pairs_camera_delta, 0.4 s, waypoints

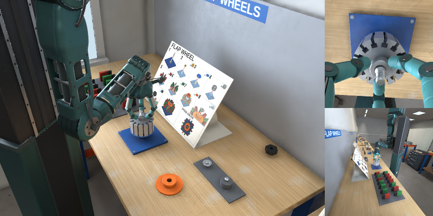R -79 21 1126, 1 82 58, 5 58 -82, 32, tips 0 -23 152, 21 12 152, -21 12 152. Base. Camera 765, 0 -83 -56

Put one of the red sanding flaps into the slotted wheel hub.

position x=+11 y=-32 z=-34 rotation rx=-0.8 ry=-0.2 rz=+0.3 grip=+8 thumb thumb_x=+0 thumb_y=-5 thumb_z=+0 index index_x=+3 index_y=+2 index_z=+0 middle middle_x=-3 middle_y=+1 middle_z=+0 | base forward=+0 left=+0 turn_left=+0.0
